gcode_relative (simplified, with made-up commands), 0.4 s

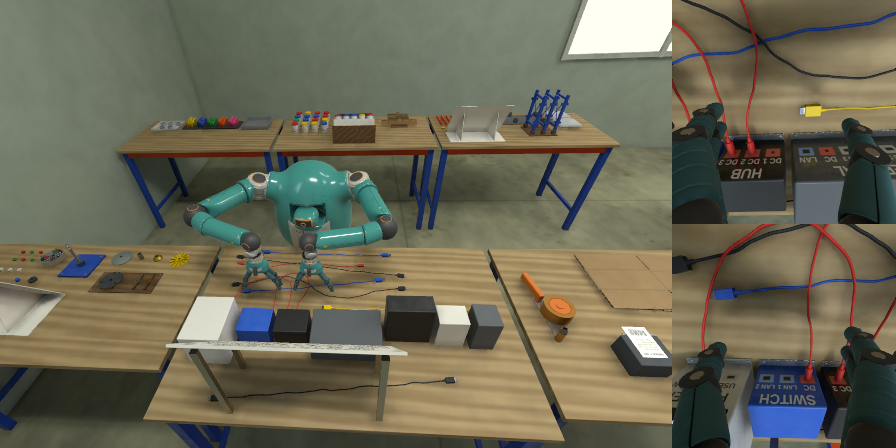R 445 -164 960, 4 -1 -100, -8 100 -1, 126, tips 0 -75 146, 12 74 147, -12 73 147. L 450 50 961, 5 0 -100, 10 100 0, 126, tips 0 75 145, 12 -74 147, -12 -74 147. Base. Camera 1285 230 1966, -78 -7 -63, -5 100 -4

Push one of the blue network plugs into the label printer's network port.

T1 G91 G1 X-2.8 Y-6.1 Z-1.0 A0.3 B-0.3 C-7.0 S99.7
T1 M100 (thumb) 0.0 13.9 -0.5
T1 M100 (index) 0.0 -16.0 -0.6
T1 M100 (middle) 0.0 -16.0 -0.6
T2 G91 G1 X-5.4 Y24.4 Z1.0 A0.0 B0.0 C6.3 S98.3
T2 M100 (thumb) 0.0 -14.6 0.4
T2 M100 (index) 0.0 17.3 0.5
T2 M100 (middle) 0.0 16.5 0.5
